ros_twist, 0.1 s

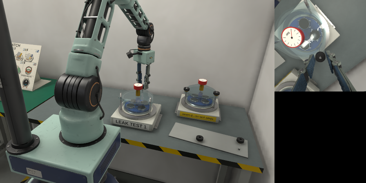R 535 -63 1007, 0 0 -100, 49 87 0, 36. Base. Camera -475 -323 1437, 87 25 -41, 29 -96 3

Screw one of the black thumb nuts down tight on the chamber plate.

twist: {linear: {x: 0.000, y: 0.000, z: 0.000}, angular: {x: 0.00, y: 0.00, z: 0.00}}
gripper: {position: 0.018}
cmd_vel: {linear: {x: 0.000, y: 0.000}, angular: {z: 0.00}}
